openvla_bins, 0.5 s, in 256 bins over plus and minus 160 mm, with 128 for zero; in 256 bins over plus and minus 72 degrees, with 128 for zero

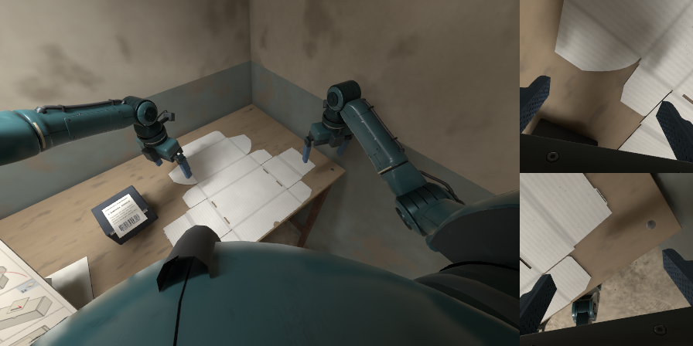R 202 -58 667, 0 62 79, 97 -20 15, 110. L -272 -16 651, 5 61 79, 89 32 -31, 110. Base. Camera 592, 0 -63 -78

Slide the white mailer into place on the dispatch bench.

69 141 141 165 117 116 255 128 128 128 128 128 128 255 128 128 128
